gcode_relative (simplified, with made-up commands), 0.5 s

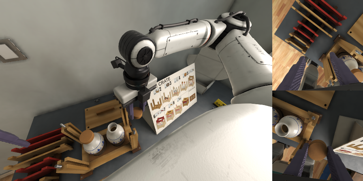R 306 -138 237, 0 0 -100, 14 -99 0, 46. L 340 239 278, 0 0 -100, 62 -78 0, 62. Base. Head -30 47. Camera 139 -40 578, 59 -34 -73, -50 -87 0

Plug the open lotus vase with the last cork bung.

T1 G91 G1 X10.5 Y96.8 Z8.1 A0.0 B0.0 C0.0 S36.2
